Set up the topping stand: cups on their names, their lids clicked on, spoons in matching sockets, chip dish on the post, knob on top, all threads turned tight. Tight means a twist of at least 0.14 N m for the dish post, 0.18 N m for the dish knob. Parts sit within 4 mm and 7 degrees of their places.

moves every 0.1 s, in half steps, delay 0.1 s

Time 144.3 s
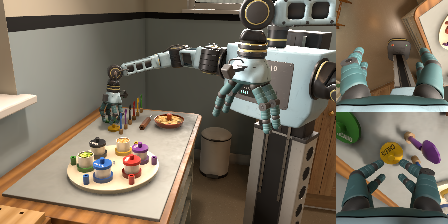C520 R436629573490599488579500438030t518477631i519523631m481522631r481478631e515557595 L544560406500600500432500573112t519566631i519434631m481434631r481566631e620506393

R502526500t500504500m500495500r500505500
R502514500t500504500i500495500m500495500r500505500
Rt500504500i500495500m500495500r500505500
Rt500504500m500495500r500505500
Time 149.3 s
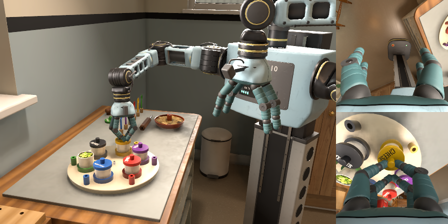C520 R462617504506599486593500537009t518486630i519511630m481505630r481495629e493551579 L545560406500600500432500573112t519566631i519434631m481434631r481566631e620506393

hold
R502512502500500500500
R502518502
R502522502
R502528502
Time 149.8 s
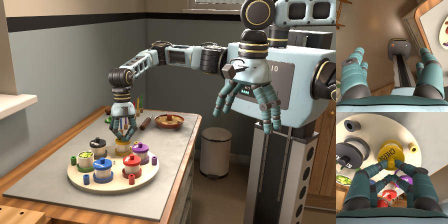C520 R462618504505599486593500537009t518486630i519511630m481505630r481495629e493551579 L545560406500600500432500573112t519566631i519434631m481434631r481566631e620506393

R502530502
R500530502
hold
R500528502
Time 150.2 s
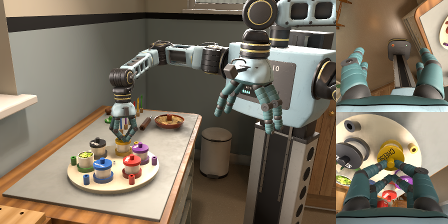C520 R462618504504599487593501537009t518486629i519510629m481505630r481495629e492551579 L546560406500600500432500573112t519566631i519434631m481434631r481566631e620506393

R500520502
R500512502
R500506502
R500500502
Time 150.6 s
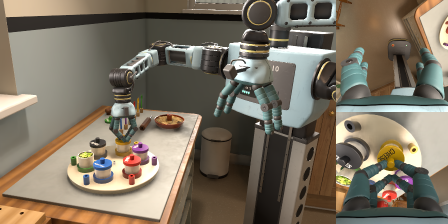C520 R462618504505599487593500537009t518486629i519510629m481505630r481495629e492551578 L545561406500600500432500573112t519566631i519434631m481434631r481566631e620506393

hold
R502500502
R502500502
hold
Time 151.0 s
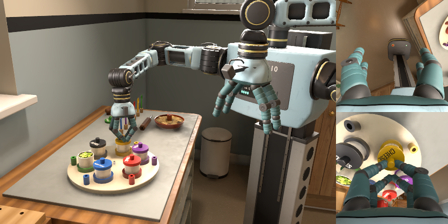C520 R462618504506599487593500537009t518486629i519510630m481505630r481495629e492551579 L545560406500600500432500573112t519566631i519434631m481434631r481566631e620506393

hold
R502500502500498500500t500510497i500484493m500486493r500514493
Rt500500499i500500499m500501500r500501500
Rt500498500i500502500m500502500r500498500
R502502500498498500500t500496500i500504500m500504500r500496500
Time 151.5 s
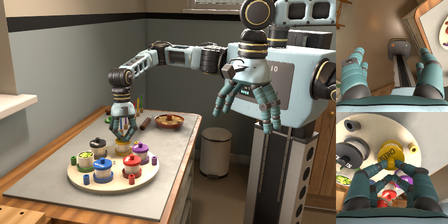C520 R462618504506599486593500538011t518485630i519512630m481506630r481494630e493551579 L545560406500600500432500573112t519566631i519434631m481434631r481566631e620506393

Rt500489500i500511500m500515500r500484500
R502498500t500484501i500516501m500518501r500483501
R502488502500500500500t500483501i500518501r500485501
R502476502t501486501i500516501r500491500
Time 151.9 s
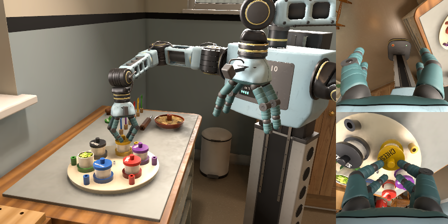C520 R462618504506599486592500538032t518473630i519521630m481520631r481480631e493551579 L545560406500600500432500573112t519566631i519434631m481434631r481566631e620506393

R501454504t500498501i500506501m500504500r500495500
R494436509500502502500t500506501i500499501m500502500
R473432533502506502500t500509500i500496500
R452440559504510501500i500496500m500501500
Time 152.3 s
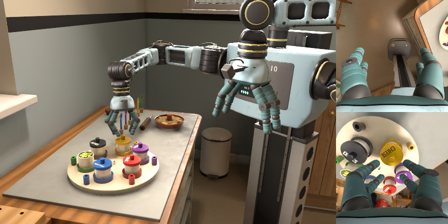C520 R461610505505599486593501538045t518469631i519530631m481526631r481474631e494551580 L544560406500600500432500573112t519566631i519434631m481434631r481566631e620506393

R431460583504512501500
R418478600506512501500
R413494609506512501500
R415502614506512501500
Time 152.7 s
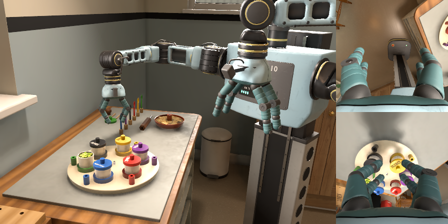C520 R450604518504599488595500532038t519473631i519527631m481526631r481474631e497551583 L544560406500600500432500573112t519566631i519434631m481434631r481566631e620506393

R421508617507514503500e514506510
R428510624507514503500e512506508
R437510629507514503500e514508508
R446510633507512503500e512506510
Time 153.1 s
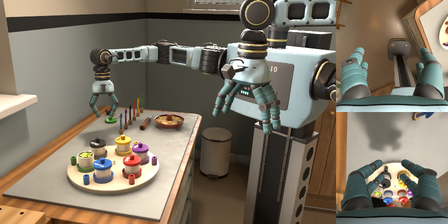C520 R437605537503599490597499525038t519473631i519527631m481526631r481474631e499551585 L544560406500600500432500573112t519566631i519434631m481434631r481566631e620506393

R459510637507512503500e516506511
R472510641509514503500e519506515
R485510645509514503500e521506517
R495510645509514503500e525506518
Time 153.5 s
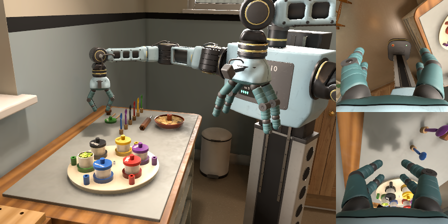C520 R430607559502600493598500518038t519473631i519527631m481526631r481474631e501552587 L544560406500600500432500573112t519566631i519434631m481434631r481566631e620506393

R503514646509512503500e525506518
R509522643507512503500
R511540632506512501500
R511558618508512501500
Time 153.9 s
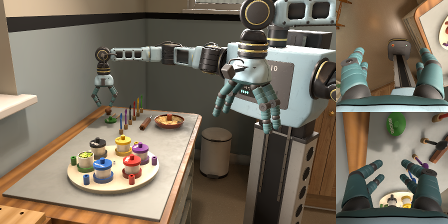C520 R429610582501600496599500511038t519473631i519527631m481526631r481474631e505553590 L545560406500600500432500573112t519566631i519434631m481434631r481566631e620506393

R507570588508512501500
R506574558507510503500
R504562532
R505546515504504501500
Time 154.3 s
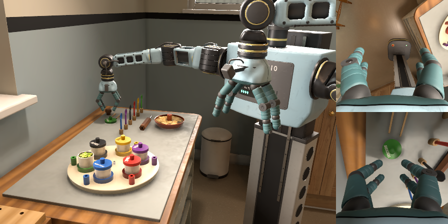C520 R430621596501600499600500504038t519473631i519527631m481526631r481474631e506554590 L544560406500600500432500573112t519566631i519434631m481434631r481566631e620506393

R503528508
hold
R502506500
hold
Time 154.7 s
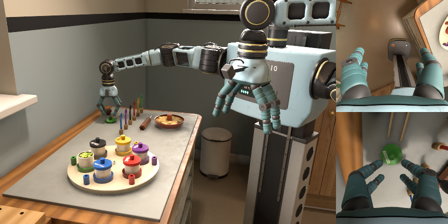C520 R430626597500600500600500503038t519473631i519527631m481526631r481474631e505554589 L544560406500600500432500573112t519566631i519434631m481434631r481566631e620506393

hold
R502498500
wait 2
R502508502t500504500i500495500m500495500r500504500
R502520502
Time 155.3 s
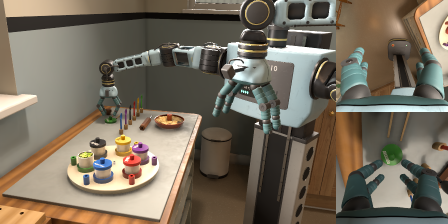C520 R430626597500600500600500503038t519473631i519527631m481526631r481474631e504554589 L544560406500600500432500573112t519566631i519434631m481434631r481566631e620506393

R502532502t500504500i500495500m500495500r500504500
R502536502t500504500i500495500m500495500r500504500
R502532502498500502500t500504500i500495500m500495500r500504500
R502524502t500504500i500495500m500495500r500504500e493508495
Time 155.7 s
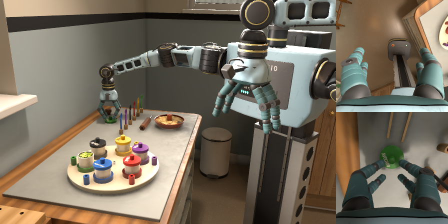C520 R430632598500600500600500503026t519479631i519521631m481520631r481478631e503554588 L544560406500600500432500573112t519566631i519434631m481434631r481566631e620506393

Rt500504500i500495500m500495500r500504500
Rt500504500i500495500m500495500r500504500
Rt500504500i500495500m500495500r500504500
Rt500504500i500495500m500495500r500504500
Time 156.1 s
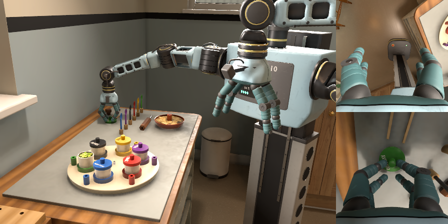C520 R430634598500600499600500503016t519483631i519515631m481515631r481483631e502555588 L544560406500600500432500573112t519566631i519434631m481434631r481566631e620506393

Rt500504500i500495500m500495500r500504500
Rt500499500i500501500m500495500r500504500
Ri500501500m500495500r500501501
Rm500495500r500498501
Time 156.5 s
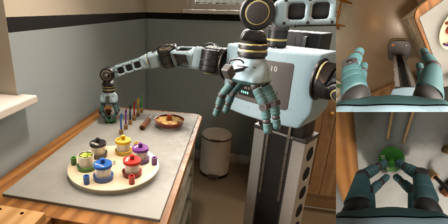C520 R430634598500600500600500503014t519484631i519514632m481509631r481487631e502555588 L544560406500600500432500573112t519566631i519434631m481434631r481566631e620506393

Rt500504499i500493498m500496498r500504499
Rt500512496i500481492m500485492r500516493
Rt500519491i500471484m500476484r500527485
Rt500521490i500469482m500475483r500527483
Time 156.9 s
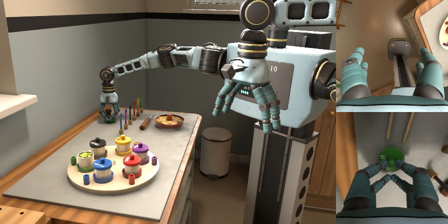C520 R430634598500600500600500503011t519486631i519512631m481503629r481491630e502555588 L544560406500600500432500573112t519566631i519434631m481434631r481566631e620506393

hold
hold
R502488498
R503474495500496500500
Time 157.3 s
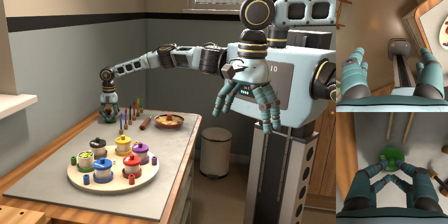C520 R430634598500600500600500503009t519487630i519512631m481502628r481492629e502555588 L544560406500600500432500573112t519566631i519434631m481434631r481566631e620506393

R505458481500490500500
R506444464500484500500
R507440434500476500500
R508442407500470500500
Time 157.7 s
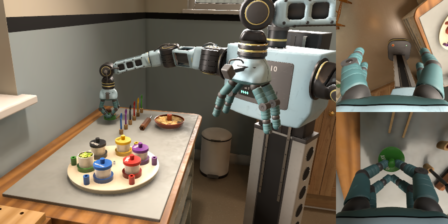C520 R430628594500600500600500509009t519487630i519512631m481502628r481492629e505554589 L544560406500600500432500573112t519566631i519434631m481434631r481566631e620506393

R508452385500466500500e507502503
R510460370500464500500
R510466362500462500500
R512470358500462500500
